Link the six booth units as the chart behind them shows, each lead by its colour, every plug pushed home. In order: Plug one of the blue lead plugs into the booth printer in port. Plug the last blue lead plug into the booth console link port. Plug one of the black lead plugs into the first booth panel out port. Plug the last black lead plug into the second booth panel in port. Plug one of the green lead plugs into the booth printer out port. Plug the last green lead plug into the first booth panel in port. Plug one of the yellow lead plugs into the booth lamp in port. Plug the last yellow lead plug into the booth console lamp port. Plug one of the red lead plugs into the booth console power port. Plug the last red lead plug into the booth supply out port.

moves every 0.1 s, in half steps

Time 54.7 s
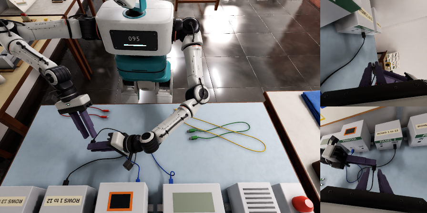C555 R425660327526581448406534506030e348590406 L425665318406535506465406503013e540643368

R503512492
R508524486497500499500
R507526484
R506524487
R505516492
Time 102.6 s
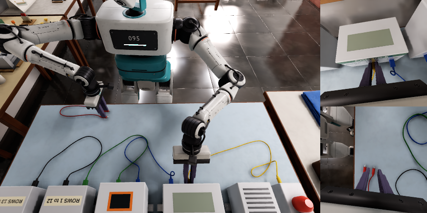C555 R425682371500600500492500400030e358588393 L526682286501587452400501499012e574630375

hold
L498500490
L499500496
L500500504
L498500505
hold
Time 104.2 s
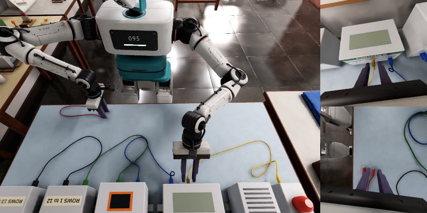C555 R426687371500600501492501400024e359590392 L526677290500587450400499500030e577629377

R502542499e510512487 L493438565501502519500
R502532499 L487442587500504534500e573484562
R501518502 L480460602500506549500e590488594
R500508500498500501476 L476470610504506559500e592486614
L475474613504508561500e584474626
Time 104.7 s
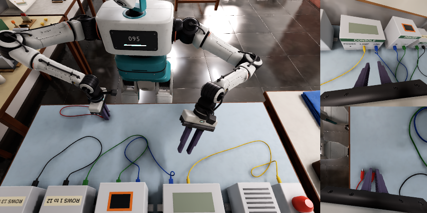C555 R426693371500600500492500400012e361592389 L521665316463579451409460504030e597625397

L476474599504508554500
L481478578504506543500
L489486549503504529500
hold
L499500503501500504500
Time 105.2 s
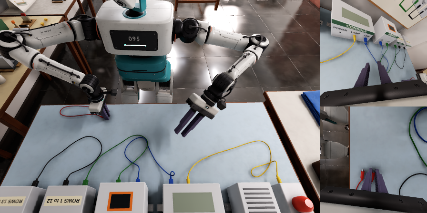C555 R426693371500600500492500400012e361592389 L518661330441566454423436506030e608616418

hold
hold
R500472500
R504444499502502499500
R530434484510514498500
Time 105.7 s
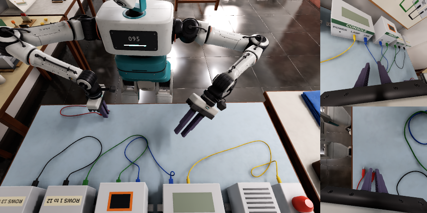C555 R427685370500600501490501401012e360590391 L518661331441566454423436505030e608616418

R558436467518530497500
R585454454524542495500
R602474447527550492500e581504443
R607484443527554487500
R610486440524554484500
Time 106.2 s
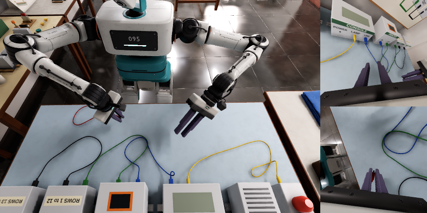C555 R453675356513596523450526418012e379589378 L518661330441567454423436505030e607616418

R612486439522556481500
R613484439521558477500e554534473
R613484437520558475500e548532479
R612484435518558474500e541534484
R614484434513560472500e532534488
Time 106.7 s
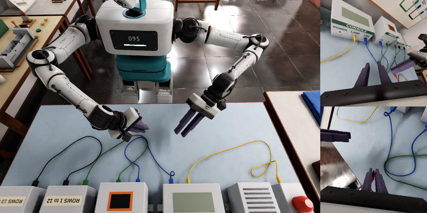C555 R484670339547584526425554461012e395599370 L518661330441566454423436505030e607616418

R615484432510560470500e529532491
R613484432507558467500e525530492
R608484434505556468500e522524496
R588486446501548474500e518514497
R564492460498536479500e513504499
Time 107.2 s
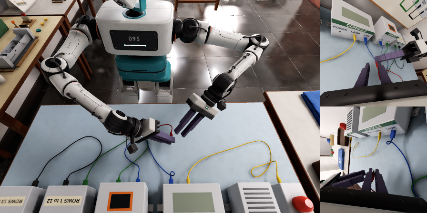C555 R513666323574567500433574501012e404606368 L518661330441566454423436505030e607616418

R534494478498520488500e504500500
hold
hold
R498504501500500500500
hold
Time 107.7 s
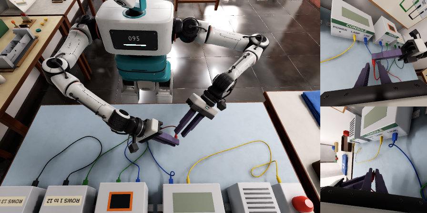C555 R515665321577564495436577504012e404606368 L518661330441566454423436505030e607616418

hold
L490508497502500499500
L482518492
L482520488
L486516491
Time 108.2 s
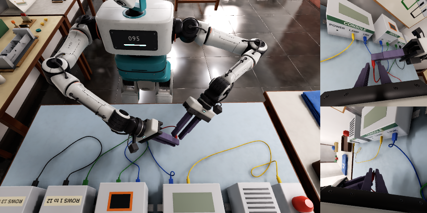C555 R515665321576564495436577504012e404606368 L515664329441567455423436505030e606619415

L492512495
L494508496
hold
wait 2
L500498500500500500470
hold
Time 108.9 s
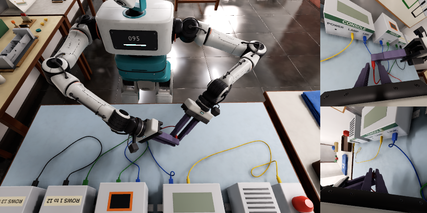C555 R515665321577564495436577504012e404606368 L514666328441567455423436505030e605621413

L500500500
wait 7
L500498500
hold
hold
hold
R500502500500500500518
hold
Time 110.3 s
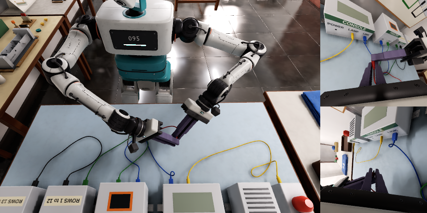C555 R515665321577564495436577504012e404606368 L514666328441567455423436505011e605621413

hold
hold
hold
hold
R492492501
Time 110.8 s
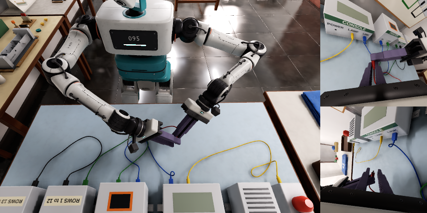C555 R515665322577564495436577504030e404606368 L514665328441567455423436505011e605621413

R475478501
R462468502
R460466503
R473476502 L512506491502500493500
R487488501 L534514476498498479500
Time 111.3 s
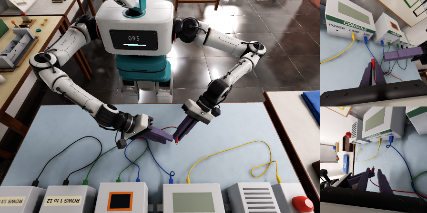C555 R507658322577564495436577504030e396602370 L516666327444570455421439505011e605621412

L558524460496496463500
L580534447497494448500
L596540437498492439500
L600540431497492437500
L585538431496494446500
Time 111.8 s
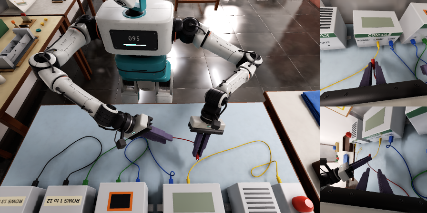C555 R506658322577564495436577504030e396602370 L539676310487586451401486501011e599626401

L557536433498496462500
L531534436498498479500
L512528442498498490500
L503520458
L499508481
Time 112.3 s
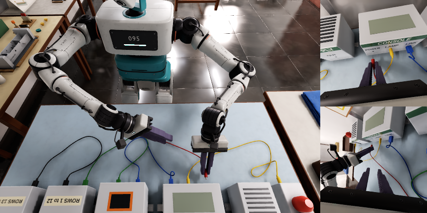C555 R506658322577564495436577504030e396602370 L545684296501587451400501499011e590630390

hold
hold
hold
L495500491
L492500484
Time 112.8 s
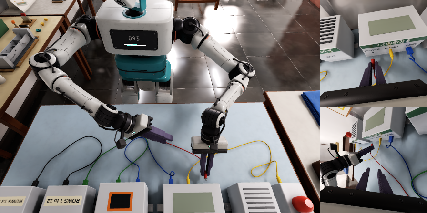C555 R506658322577564495436577504030e396602370 L544684295500587450400500500011e589631389

L493500481e490496487
L496500484
L499500486
R500500500 L499500487
L501500485
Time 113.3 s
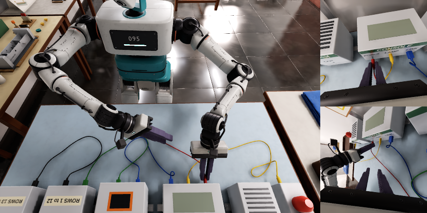C555 R506658322577564495436577504030e396602370 L544684291501587450400500499011e586630386

L500498483
L498500479
L499500477
L498500479
hold
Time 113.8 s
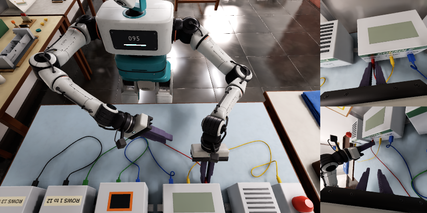C555 R506658322577564495436577504030e396602370 L544684288501587451400501499011e584630384

L499500487496500501500
hold
L498500490
L499500496
L498500505
hold
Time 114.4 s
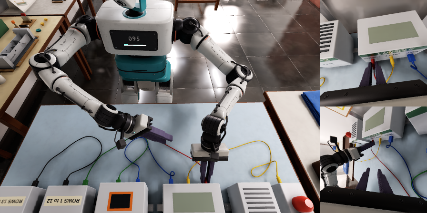C555 R506658322577564495436577504030e396602370 L544684288501587450400500499011e585631384

hold
hold
hold
L498500505501502502519
hold
hold
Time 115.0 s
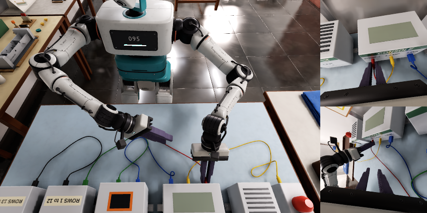C555 R506658322577564495436577504030e396602370 L544684289500586450400499500020e585631385

L498500505502500499500
hold
L500500500
R496500500 L501496502
R474502499498502505500 L501476514
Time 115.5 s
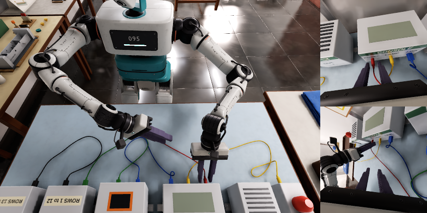C555 R505658322576565495436576504030e395602370 L544683290500587450400500499030e585631385

R448504499496504512500e470466512 L496454529500504500500
R419506502492504518500e456452519 L471446552500520500500
R396508502490504523500e446452526 L444452571500538500500
R384510500490504525500e442450533 L421472578500554500500
R382510499490504525500e445454536 L406492578502564499500
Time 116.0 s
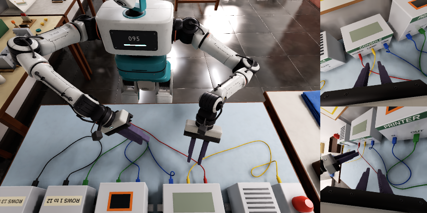C555 R479660322562577485422563502030e382590376 L530672307484586452405500532030e592626391

R382510499489502526500e448462537 L400502580503568501500
R382510499487502527500e451462540 L396502581503570501500
R382510499486502525500e455462543 L396502581500572500500
R382510499486500525500 L398502579501572502500
R382510499486500525500e448494544 L398500580503570501500
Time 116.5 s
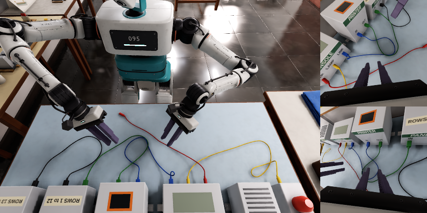C555 R446663322542586473410543495030e368581388 L502672329458587473446500584030e591628390

R382508499484500525500e445504547 L400500580502568499500
R382508501484500525500e444514550 L400500580500570500500
R390508500485500523500e445526547 L400502580501570502500
R411508498488500518500e454528542 L402500579501568502500
R434506500491498514500 L402500579500568500500
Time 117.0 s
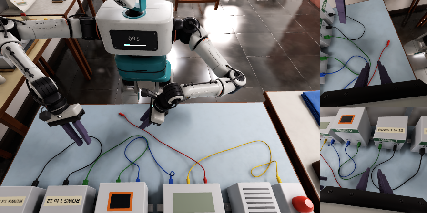C555 R417665322525589461403524491030e352586401 L473672351450587505511500599030e577632378

R466502500495498508500 L404502578500566500500
L406506578500560500500
L411520573500544500500e412510468
R500500500 L418536571500526500500
L436536555501510502500
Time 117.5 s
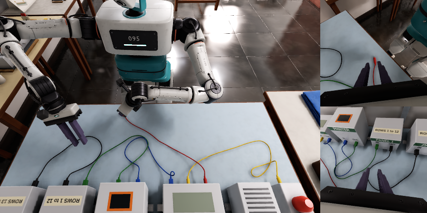C555 R414665322523589460403521490030e351586404 L449678372457587526551500586030e551635367

L455530539
L476518520
hold
hold
hold
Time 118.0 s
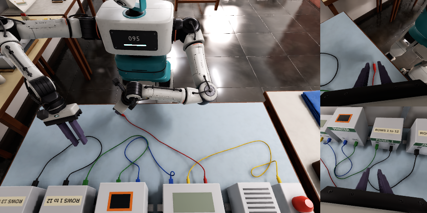C555 R414665322523589460403521490030e351586404 L444681376457586526551500586030e546638367

hold
L500520500500500500494
L501542502499500498493
L501546502
L500538500
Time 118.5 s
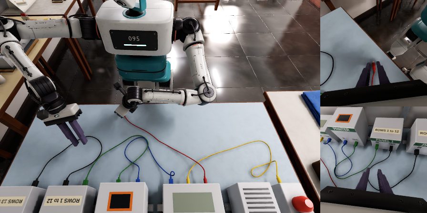C555 R414665322523589460403521490030e351586404 L444689376457587526551500586023e547641368

L500526500
L500512500
L500504500
hold
L500500500500500500477
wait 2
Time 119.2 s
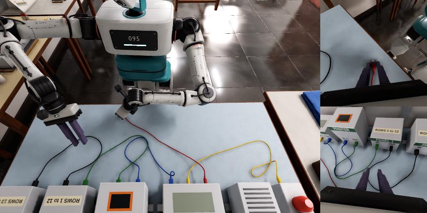C555 R414665322523589460403521490030e351586404 L444691376457587525551500586023e547643369

hold
hold
hold
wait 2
L500472500
L506446498500498500500
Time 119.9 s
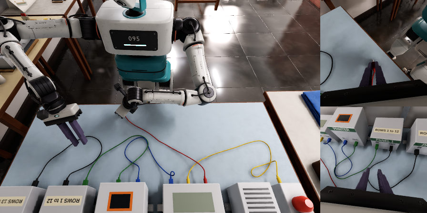C555 R414665322523589460403521490030e351586404 L444687376457587525550500586011e547642369

L532438483500488500500
L562444467500474500500
L588464455501462502500
L602488447502456499500
L607500445502454499500e611482553
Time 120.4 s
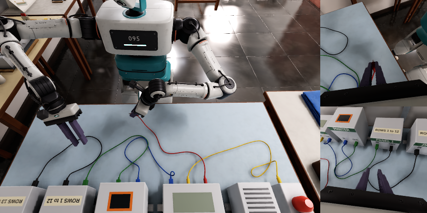C555 R414665322524589460403521490030e351586404 L466677365451586510521500598012e567636374

L609500445500452500500
L609500445500452500500
L609500445500452500500
L609500443500452500500
L610500442501452497500
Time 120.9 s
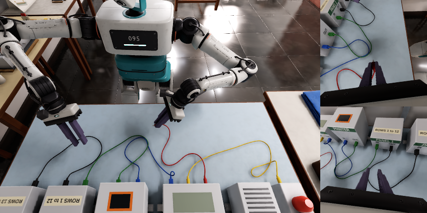C555 R414665322524589460403521490030e351586404 L497677349451586487474500597012e593630393

L611498444501452497500
L611498444500452500500
L612500441500452500500
L612500441499450498500
L613498443499450498500
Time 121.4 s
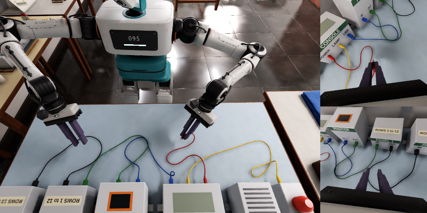C555 R414665322523589460403521490030e351586404 L528677333463587466432500574012e604621409

L613498443500452500500
L613500443500452500500
L613500443499450498500
L613498443499450498500
L615498442499450498500
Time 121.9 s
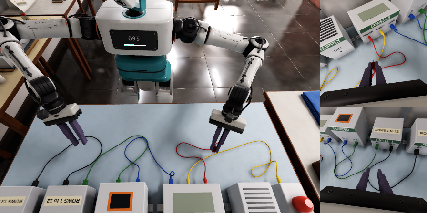C555 R414665322523589460403521490030e351586404 L560676317482587453406499535012e607617415

L615498442499450498500
L609500443499452498500e493502477
L585508437499462498500e486510465
L557516433497474499500
L529526437499488498500
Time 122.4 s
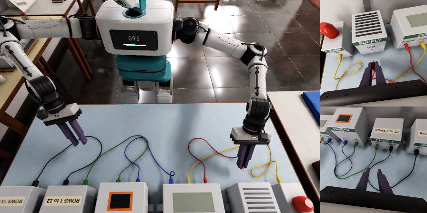C555 R414665322523589460403521490030e351586404 L584679300499587450400499500012e603620408

L507524446499496498500
L498516468
hold
hold
hold
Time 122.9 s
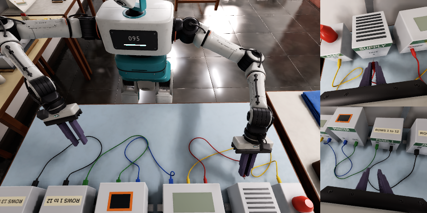C555 R414665322523589460403521490030e351586404 L584682294501587450400500499012e600623401

L497500499
hold
L497500497
L493500488
L491500482
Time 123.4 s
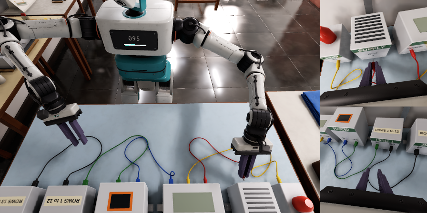C555 R414665322523589460403521490030e351586404 L583682292500587450400500499012e599624400

L493500481
L496500484
L499500487
L501500487
L501498485
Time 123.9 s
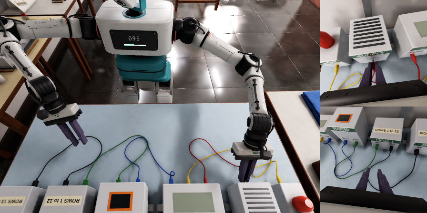C555 R414665322523589460403521490030e351586404 L583682289501587451400500499012e596625396

L500498483
L498498477498502501500
L497498475
hold
hold
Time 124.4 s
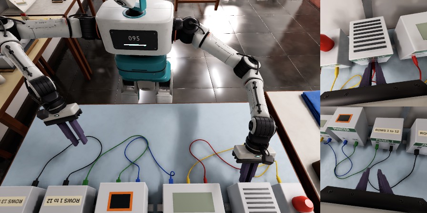C555 R414665322523589460403521490030e351586404 L583682286500588452400500500012e594625393

hold
L499498496
L497498503
L498498505
hold
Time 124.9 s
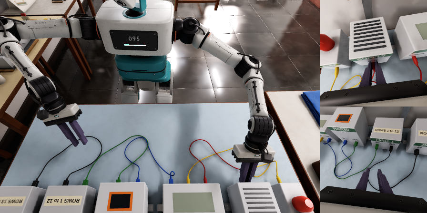C555 R414665322523589460403521490030e351586404 L583682286500587450400500500012e595625394

hold
L495498504500500500518
hold
L498498505501502502500
hold
L501500502
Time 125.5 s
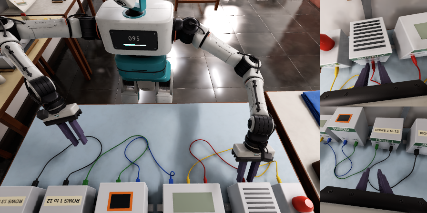C555 R414665322523589460403521490030e351586404 L582682287500587450400500500030e595625395

hold
L498488507
L500464522
L501442542
L501430568
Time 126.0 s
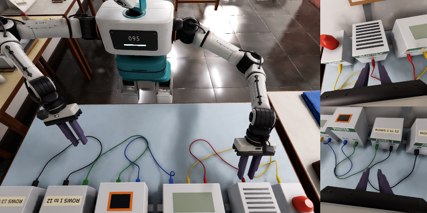C555 R414665322523589460403521490030e351586404 L582674292500587450400500500030e599622399

L500432588
L501442601
L501456596
L500468577
L497480548
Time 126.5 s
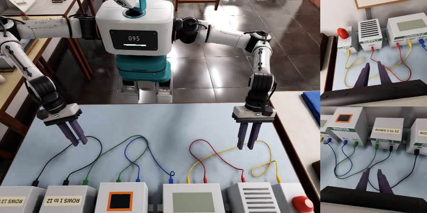C555 R414665322524589460403521490030e351586404 L583660316500586449400500500030e608611420

L497492520
hold
hold
hold
hold
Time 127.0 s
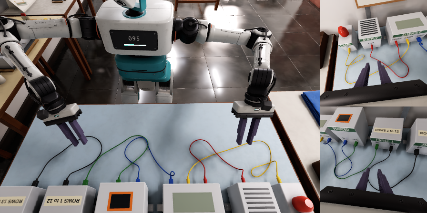C555 R414665322523589460403521490030e351586404 L582659319500587450400500500030e609610422

hold
hold
hold
hold
hold
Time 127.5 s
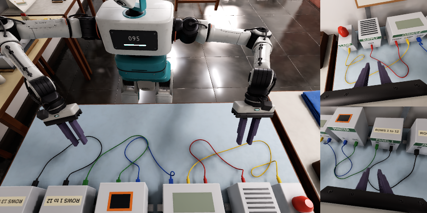C555 R414665322523589460403521490030e351586404 L582659319500587450400500500030e609610422

done
